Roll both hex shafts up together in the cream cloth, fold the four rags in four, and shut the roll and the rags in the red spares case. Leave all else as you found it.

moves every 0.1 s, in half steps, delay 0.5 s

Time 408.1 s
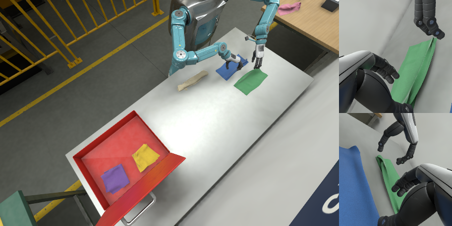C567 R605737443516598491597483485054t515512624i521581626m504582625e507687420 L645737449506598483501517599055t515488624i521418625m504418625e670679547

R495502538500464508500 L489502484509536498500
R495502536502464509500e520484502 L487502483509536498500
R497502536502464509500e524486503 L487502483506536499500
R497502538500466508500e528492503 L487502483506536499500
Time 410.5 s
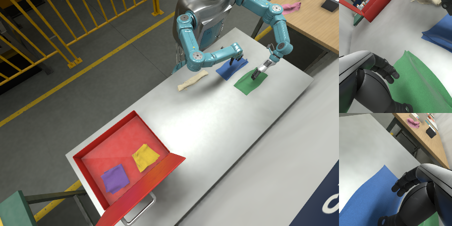C567 R611739458499600500577500564054t515512624i521581626m504582625e529680411 L646739427500600501576500565055t515488624i521418625m504418625e663685511

hold
R504518503 L496516497
R507536505 L491534494
R507542505 L491542494
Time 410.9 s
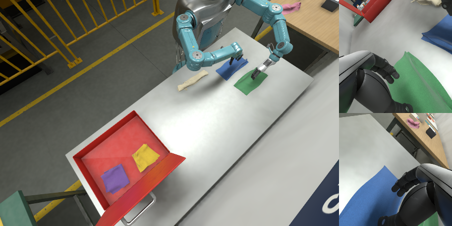C567 R610738458500600500577500564054t515512624i521581626m504582625e529680411 L645739428500600500576500565055t515488624i521418625m504418625e663685511

R505538503 L495538497
R504534503 L496534497
R502530502 L496530497
R502524502 L498524498
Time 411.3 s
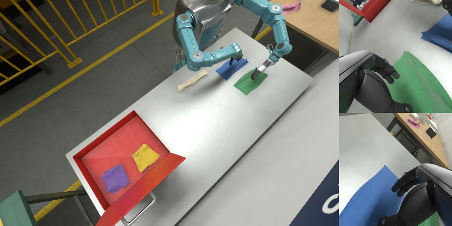C567 R611741459500600500577500564054t515512624i521581626m504582625e530681411 L645741427500600500576500565055t515488624i521418625m504418625e663686511

R502520500 L498520500
R502516500 L498516500
R502512500 L498510500
R500508500 L498508500
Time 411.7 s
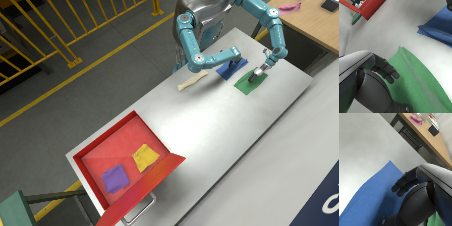C567 R612748460499600500577500564054t515512624i521581626m504582625e532686412 L643748427500600500576500565055t515488624i521418625m504418625e661690510

R500506500
hold
R500506500
Ri501501500 L500504500
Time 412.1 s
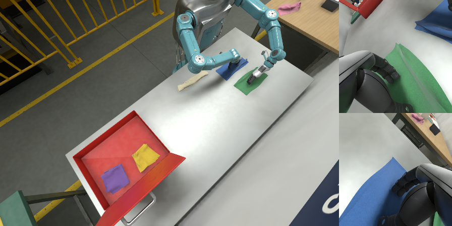C567 R612752460500600500577500564054t515512624i521581626m504582625e532688412 L643752426500600500576500565055t515488624i521418625m504418625e660693509

Rm500501501
Ri500502500
Rt500506500i500495500m500496500 Lt500494500i500505500m500504500
Rm500495500
Ri500495500 Li500505500m500505500
Rt500504500i500495500m500495500 Lt500496500i500505500m500504500
Rt500504500i500495500m500496500 Lt500496500i500505500m500504500
Ri500495500m500496500 Li500505500m500504500
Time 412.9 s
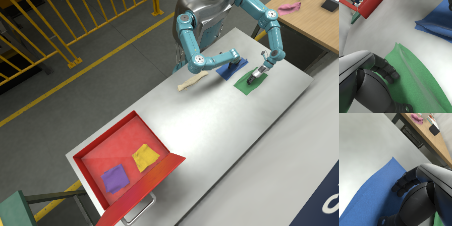C567 R612752460500600500577500564054t515512624i521581625m504581625e532689412 L643753426500600500576500565055t515488624i521419625m504419625e660694509

Rt500504500i500495500m500496500 Lt500496500i500505500m500504500
Rt500504500i500495500m500496500 Lt500496500i500505500m500504500
Rt500504500i500495500m500496500 Lt500496500i500505500m500504500
Rt500504500i500495500m500496500 Lt500496500i500505500m500504500
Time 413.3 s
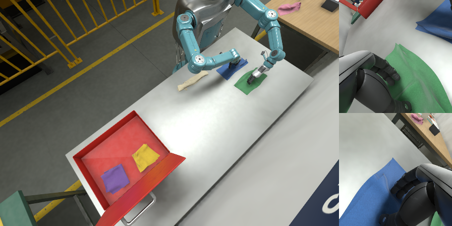C567 R612752460500600500577500564043t515517624i521575625m504575625e532689412 L643753426500600500576500565044t515483624i521424625m504424625e660694509

Rt500504500i500495500m500496500 Lt500496500i500505500m500504500
Rt500504500i500495500m500496500 Lt500496500i500505500m500504500
Rt500504500i500495500m500496500 Lt500495500i500505500m500504500
Rt500505500i500495500m500496500 Lt500495500i500505500m500504500
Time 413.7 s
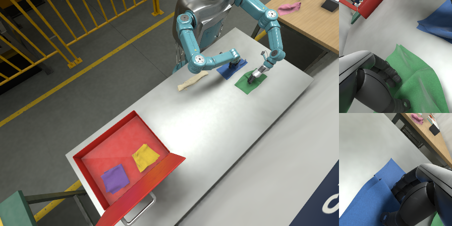C567 R612752460500600500577500564035t515520624i521570625m504570625e533689412 L643753426500600500576500565034t515479624i521430625m504429625e660694509

Rt500505500i500495500m500496500 Lt500495500i500505500m500504501
Rt500505500i500495500m500496500 Lt500495500i500505500m500504501
Rt500505500i500495500m500496500 Lt500495500i500506500m500505500
Rt500505500i500495500m500496500 L502506500t500495500i500506500m500506500
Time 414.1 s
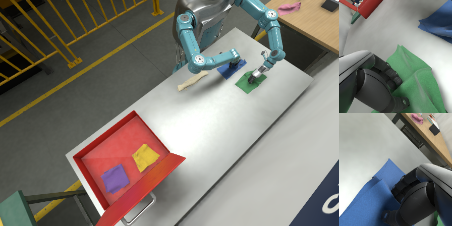C567 R612752460500600500577500564026t515524624i521564625m504565625e533689412 L643753426500600500576500565025t515475624i521435625m504435625e660693509

Rt500506500i500494500m500496500 Lt500495500i500506500m500505500
Rt500506500i500494500m500496500 Lt500495500i500506500m500505500
Rt500506500i500494499m500496500 Lt500494500i500506499m500505500
Rt500506499i500494498m500496500 Lt500493499i500507498m500506499
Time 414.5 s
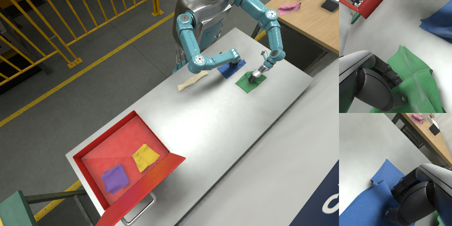C567 R612752460500600500577500564016t515528624i521558626m504560625e533689412 L643753426500600500576500565014t515469625i521441626m504440626e660693509

Rt500507499m500496500 Lt500497499m500506499
Rt500502499i500496499m500495500 Lt500495499i500504499m500504499
Ri500499500m500495500 Lt501484495i499509497m500504498
Rm500495500 Lt503473490i498516493m500507496
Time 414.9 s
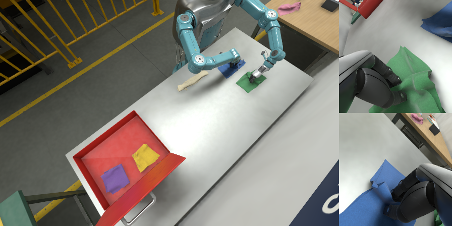C567 R612752460500600500577500564005t515534625i521552626m504555625e533689412 L643752426500600500576500565004t515465625i521447626m504446626e660693509

Rt501513496i499493497m500497498 Lt504465484i497521490m501510494
Rt503525491i498486493m500495496
Rt504533486i497480490m501492494
hold
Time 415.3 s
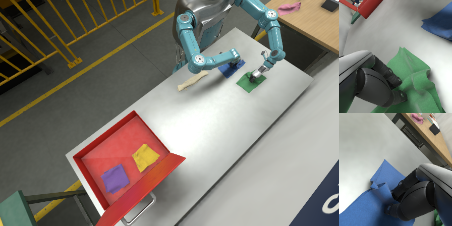C567 R612752460500600500577500564001t515535625i522550626m504551626e533688412 L643752426500600500576500565002t515465626i522449626m504449626e660693509

hold
hold
hold
hold
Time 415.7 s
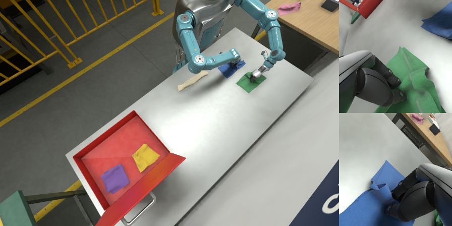C567 R612752460500600500577500564000t515536624i522550625m504551625e533689412 L643752426500600500576500565000t515464625i521450626m506449626e660693509

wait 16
R498502500 L500502502
R498494500 L500494502
R500488500 L500488500
R500482500e500482498 L500482500
R500478500 L500476500
R500472500 L500472500e506478501
R500468500 L500468500
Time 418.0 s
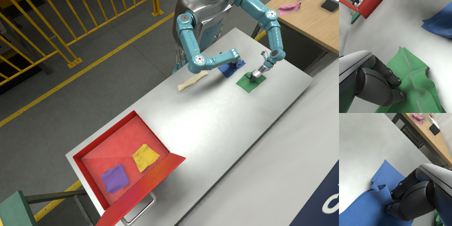C567 R612752460500600500577500564000t515536624i522549625m507552625e533688412 L643752426500600500576500565000t515464625i521450626m506449626e660693509

R500464500 L500464500
R500462500 L500464500500500500500
R500462500 L500464500
R500464500 L500464500
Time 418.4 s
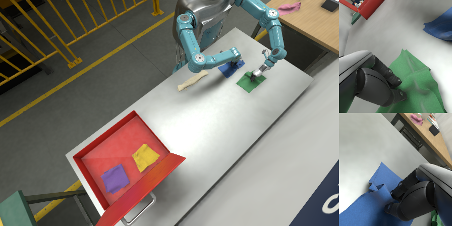C567 R612749460500600500577500564000t515536625i522549625m507552625e532686412 L643749426500600500576500565000t515464625i521450626m506449626e661692509

R500470500 L500468500
R500482500 L500480500
hold
hold
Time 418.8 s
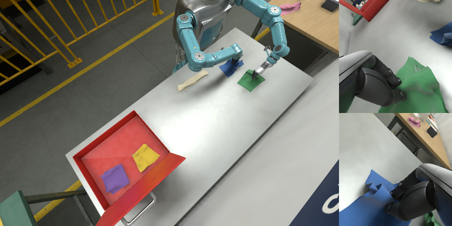C567 R612742460500600500577500564000t515536625i522549625m507552625e532682412 L643742426500600500576500565000t515464625i521450626m506449626e662687510

R500500500
hold
hold
hold
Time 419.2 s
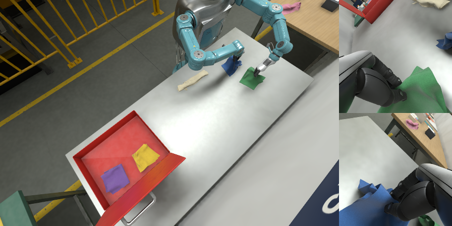C567 R612735460500600500577500564000t515536625i522549625m507552625e531679411 L643735426500600500576500565000t515464625i521450626m506449626e662684510

L500502502
hold
hold
hold
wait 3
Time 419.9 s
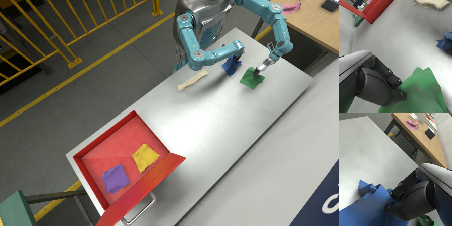C567 R612735460500600500577500564000t515536625i522549625m507552625e531679411 L643735426500600500576500565000t515464625i521450626m506449626e663684510

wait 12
R500498500 L500498500
R500486500 L500486500
R500472500 L500472500
R500464500 L500462500
R500460500e498474502 L500460500
R500456500 L500456500
R500454500 L500454500
R496456497 L501460504e503472505
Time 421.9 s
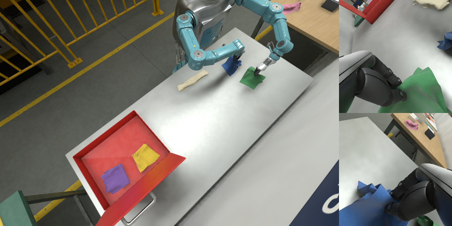C567 R612733460500600500577500564000t515536625i522549625m507552625e531679411 L643734426500600500576500565000t515464625i521450626m506449626e663683510

R491458492 L504464511
R486452489 L508462520
R480444486 L511460527
R473446480500500502500e471470500 L510464533500500498500
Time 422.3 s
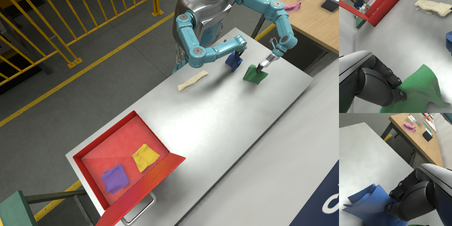C567 R612725460500600500577500564000t515536625i522549625m507552625e531674412 L643725426500600500576500565000t515464625i521450626m506449626e663679510

R468452477497500504500e465474499 L511470539502500498500
R461458472497500504500e462484499 L511478547503500496500
R458462467497500504500e456490497 L512484551503500496500
R454466464497500504500e455490499 L512488553505500497500
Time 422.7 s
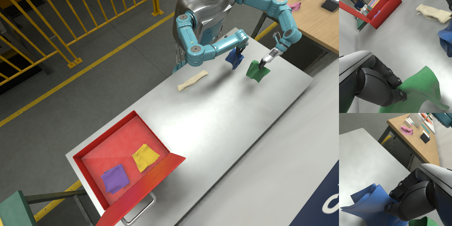C567 R610715458500600500577500564000t515536625i522549625m507552625e529670412 L644717429500600500576500565000t515464625i521450626m506449626e664674512

R454466464497500505500e455488501 L512488553
R452470464497500505500 L512488555504502499500
R452474464497498504500 L512488555505502497500
R450482462497498504500 L512490555
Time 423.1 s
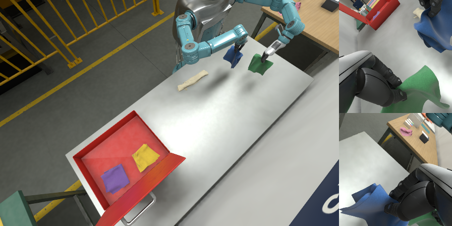C567 R602705453498600498577502564000t515536625i522549625m507552625e521665411 L646711438503600501576498565000t515464625i521450626m506449626e669670520

R449486459 L512490555503500496500
R447490461 L511492557503500496500
R447494461500500502500 L510494555
R447498459e451508509 L510496555502500498500
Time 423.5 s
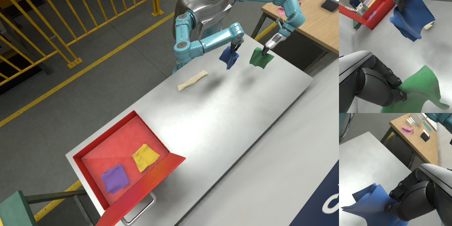C567 R592698445496600496577506564000t515536625i522549625m507552625e512663411 L649708450504600503576495564000t515464625i521450626m506449626e675668530

R447500457e451506513 L509498557504500499500e510494551
R447498459500500502500 L507498556
R445496459498500502500 L505498556502500498500
R445498459 L507502558
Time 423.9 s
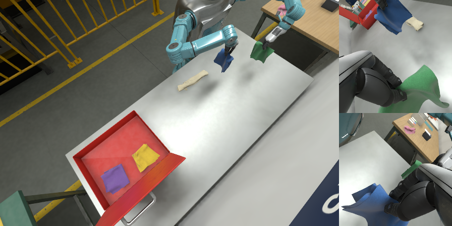C567 R581695437495600495576507564000t515536625i522549625m507552625e501665412 L651706462507600505576492564000t515464625i521450626m506449626e679667540

R447498459 L509500557
R447498459499500504500 L507500556502500498500
R445498459 L507500556
R447498459 L507500556502500498500
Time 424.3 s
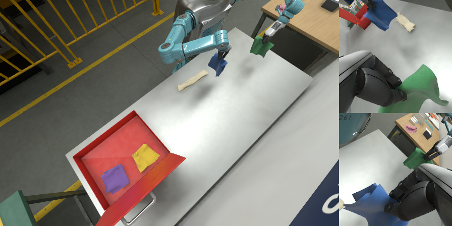C567 R570695428494600495576508564000t515536625i522549625m507552625e491667414 L653706474508599506576490564000t515464625i521450626m506449626e681667551

R447498459 L507500556
R447498459498500502500 L509498557502500498500
R447498459 L510500555
R460498468 L506500544502500498500
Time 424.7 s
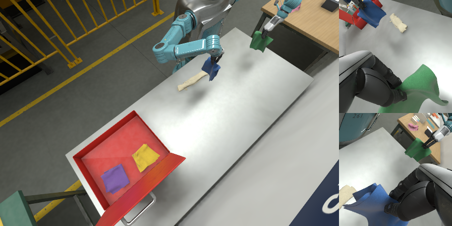C567 R559694419493600494576509564000t515536625i522549625m507551625e482670417 L654706486509599507576488564000t515464625i521450626m506449626e682668563

R474498479 L502500529
R488498489 L502500513
R495500497500500502500 L501500504
hold
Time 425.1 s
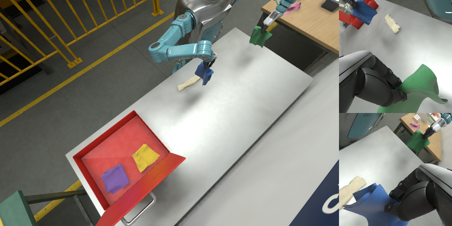C567 R547694410493600494576510564000t515536625i522549625m507551625e476672420 L656706498510599508576487564000t515464625i521450626m506449626e681670574

hold
hold
hold
hold
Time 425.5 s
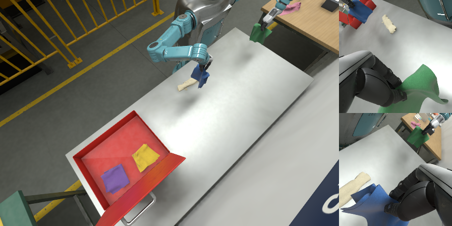C567 R542694406492600494576510564000t515536625i522549625m507551625e474673422 L657706503511599509576486564000t515464625i521450626m506449626e680671580

hold
hold
hold
hold
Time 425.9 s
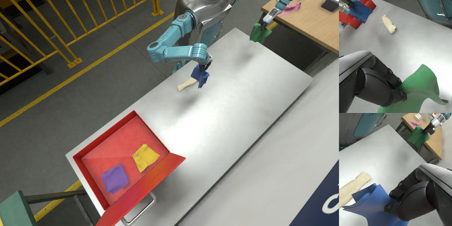C567 R542694406492599493576510564000t515536625i522549625m507551625e474673422 L657706503511599509576486564000t515464625i521450626m506449626e680671580

hold
hold
hold
hold
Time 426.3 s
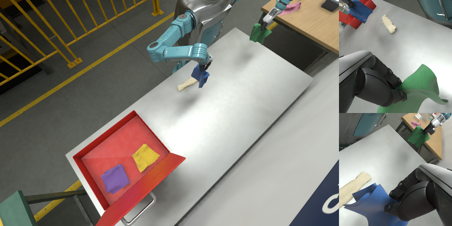C567 R542694406492599493576510564000t515536625i522549625m507551625e474673422 L657706503511599509576486564000t515464625i521450626m506449626e680671580

hold
hold
hold
hold
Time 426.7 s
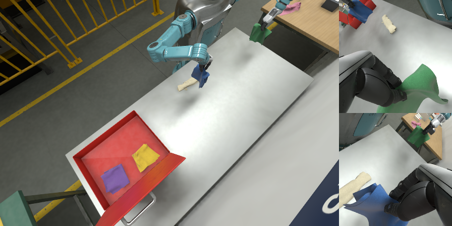C567 R542694406492599493576510564000t515536625i522549625m507551625e474673422 L657706503511599509576486564000t515464625i521450626m506449626e680671580

hold
hold
hold
hold
